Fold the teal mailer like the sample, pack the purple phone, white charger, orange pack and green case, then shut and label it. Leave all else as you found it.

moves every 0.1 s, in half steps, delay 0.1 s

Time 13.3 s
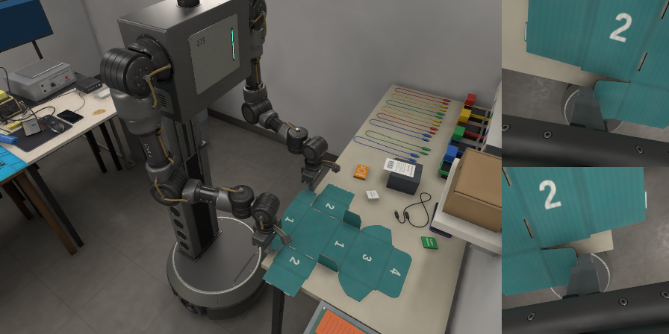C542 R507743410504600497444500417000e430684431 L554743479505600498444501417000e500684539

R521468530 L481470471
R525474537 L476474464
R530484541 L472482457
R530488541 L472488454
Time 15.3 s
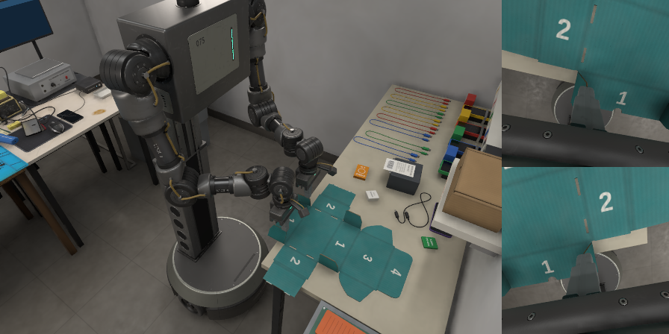C542 R524729420509599494444500417000e441682428 L549730461508600495444500417000e506682531

R588476426497500497500 L600488449501500501500
R580484435499500499500 L594500446506500508500
R563486450 L586500446506500511500
R541490468 L575498452505500510500
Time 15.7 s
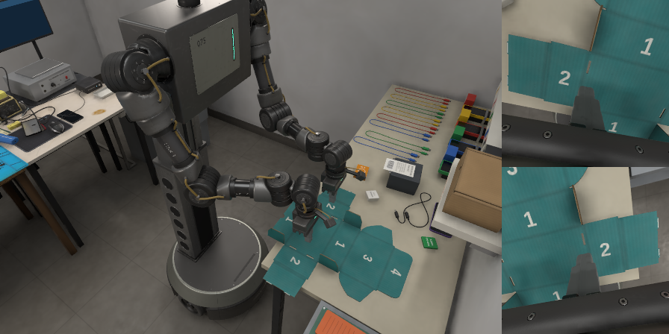C542 R542724405511599493444500417000e457677424 L570728450505600497444500417000e518677516

R521494484 L557498466504500507500
L539498476
L519498488501500501500
L506498497
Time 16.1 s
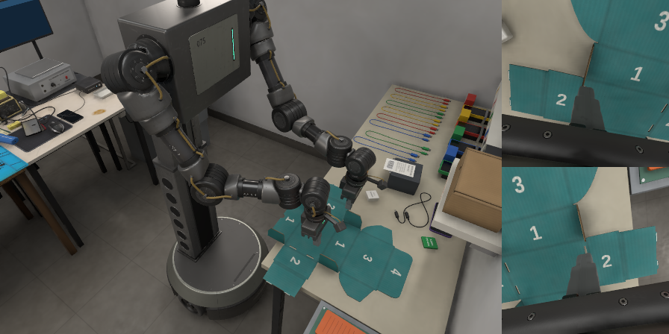C542 R546723402511599493444500417000e464674422 L581728443500600500444500417000e529667502

hold
hold
R500500500500500500530 L500500500500500500530
hold
hold
